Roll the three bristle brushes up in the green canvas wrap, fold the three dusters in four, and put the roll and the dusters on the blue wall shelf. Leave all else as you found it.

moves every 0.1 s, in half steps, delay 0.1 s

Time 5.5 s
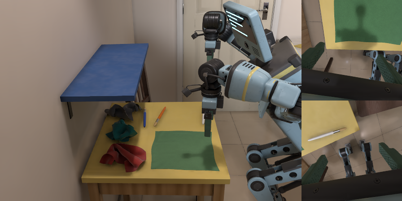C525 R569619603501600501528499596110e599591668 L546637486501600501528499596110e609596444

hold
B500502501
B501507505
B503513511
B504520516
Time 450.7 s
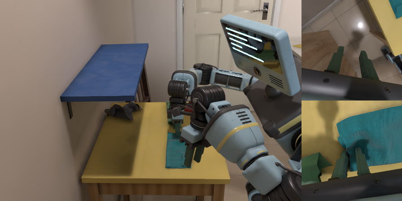C525 R522673531499600495491495401014e559629601 L523636435483599501575512565034e569616375

R500508494500500498496
R500508494
R500508494500500500497
R500508494
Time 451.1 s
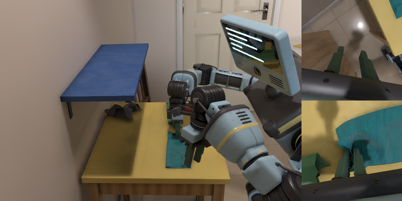C525 R521673530500600495491495401005e558629600 L523636435483599501575512565034e569616375

R500508494500500500497
R500508494
hold
hold
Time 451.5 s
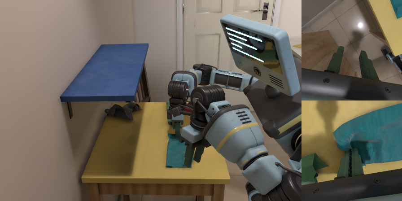C525 R521673529499600494491494401003e558629600 L523636435483599501575512565034e569616375

R502508498
R502508498502500498504
hold
hold
hold
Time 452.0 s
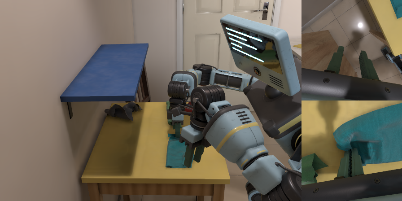C525 R521673529499600495491495401003e558629599 L523636435483599501575512565034e569616375

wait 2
R500494498498500500500
R500486496496500500500
R500472494494500500500
R500460492494500498500
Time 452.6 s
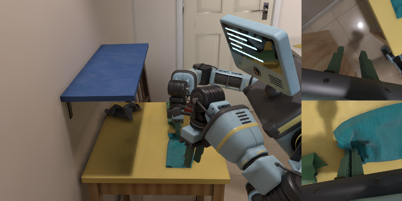C525 R521670528499600493491492401003e558628599 L523636435483599501575512565034e569616375

R499450484492500498500
R499448476492500500500
R499450468494500500500
R496454462494500500500
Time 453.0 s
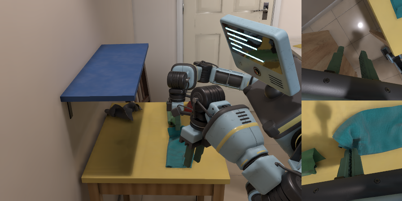C525 R521660524500599487491487401003e557623596 L523636435483599501575512565034e569616375

R496460454494500500500
R496466450
R496474446498500500500
R496484444
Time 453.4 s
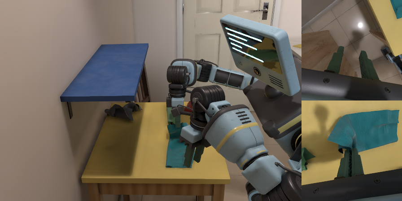C525 R520652513500599485491485402003e554619587 L523636435483599501575512565034e569616375

R496492442
R496496442
R494502442
R494510442
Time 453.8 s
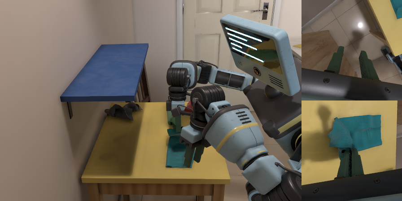C525 R519651501500599485491485402003e552618576 L523636435483599501575512565034e569616375

R496520446
R496528448
R496534452
R496540456
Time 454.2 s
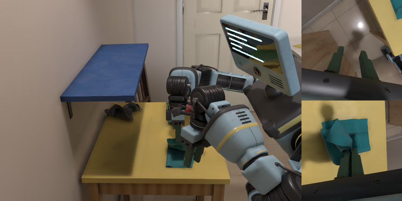C525 R518657490499599485491485402003e550620566 L523636435483599501575512565034e569616375

R496546462
R497548468
R497544476
R497538484
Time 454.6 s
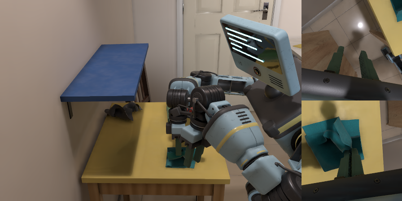C525 R517665483499599485491485402003e549623561 L523636435483599501575512565034e569616375

R500530488
R500520494
R500510498
hold
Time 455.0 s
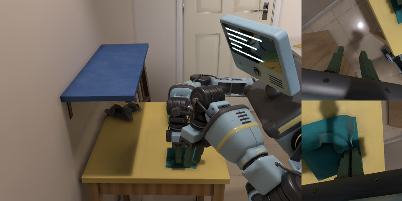C525 R517671481499599485491485402003e549627559 L523636435483599501575512565034e569616375

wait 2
R500500498498500500510
R498502494496500500515
R498502492496502500500
R498502488496502500505
